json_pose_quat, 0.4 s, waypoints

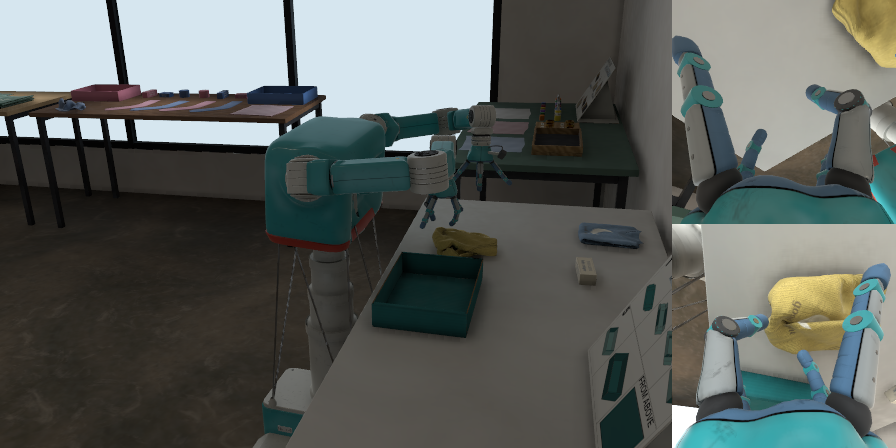R 347 22 90, 0 0 -100, 90 -43 0, 50, tips 0 -31 123, 90 0 114, 0 32 123, -91 0 113. L 416 255 127, 0 -13 -99, 18 -97 12, 65, tips 0 39 123, 93 0 111, 0 -40 123, -90 0 114. Base. Camera 699 -1791 781, -33 88 -35, 94 34 -4
{"right": {"position": [0.347, 0.022, 0.090], "rotation": [0.001, 0.845, 0.535, -0.001], "gripper": 0.050, "thumb": [0.000, -0.031, 0.123], "index": [0.090, 0.000, 0.114], "middle": [0.000, 0.032, 0.123], "ring": [-0.091, 0.000, 0.113]}, "left": {"position": [0.416, 0.255, 0.127], "rotation": [0.063, 0.994, 0.093, -0.004], "gripper": 0.065, "thumb": [0.000, 0.039, 0.123], "index": [0.093, 0.000, 0.111], "middle": [0.000, -0.040, 0.123], "ring": [-0.090, 0.000, 0.114]}, "base": [0.000, 0.000, 0.000]}

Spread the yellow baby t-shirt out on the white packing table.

{"right": {"position": [0.417, 0.000, 0.105], "rotation": [0.000, 0.950, 0.312, 0.000], "gripper": 0.060, "thumb": [0.000, -0.036, 0.123], "index": [0.095, 0.000, 0.109], "middle": [0.000, 0.037, 0.123], "ring": [-0.096, 0.000, 0.108]}, "left": {"position": [0.439, 0.240, 0.120], "rotation": [0.013, 0.970, 0.241, -0.002], "gripper": 0.066, "index": [0.096, 0.000, 0.108], "ring": [-0.094, 0.000, 0.111]}}
